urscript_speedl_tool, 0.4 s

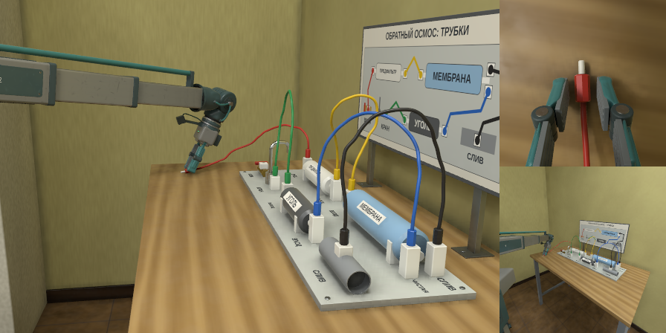R -182 347 1500, -42 89 -16, -35 0 94, 27. Base. Camera 1209, 0 22 97, 100 -1 0

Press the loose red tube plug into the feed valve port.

speedl(in_tool([0.001, -0.001, 0.001, 0.00, 0.00, 0.00]), a=5)
rq_move(255)
set_base([0.000, 0.000, 0.000])
